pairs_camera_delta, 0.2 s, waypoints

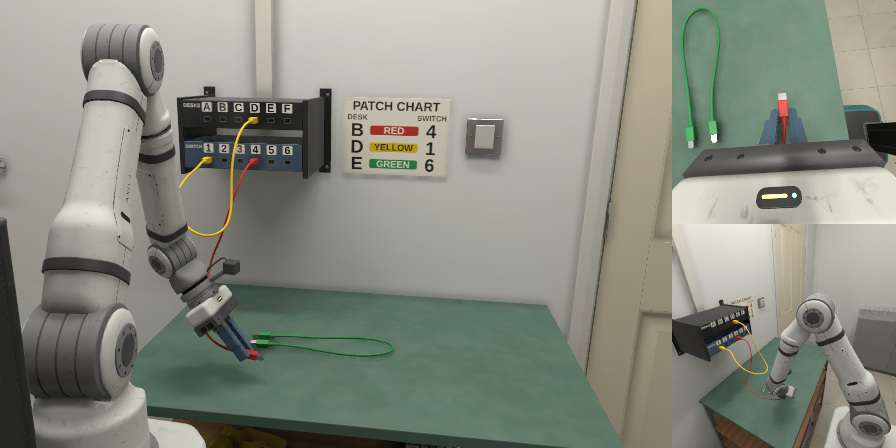R -173 238 1067, 57 82 10, -16 23 -96, 13. Base. Camera 1380, 1 -97 -25

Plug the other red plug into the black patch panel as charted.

position x=-37 y=-30 z=-8 rotation rx=-0.9 ry=-7.6 rz=-4.6 grip=-13 | base forward=+0 left=+0 turn_left=+0.0
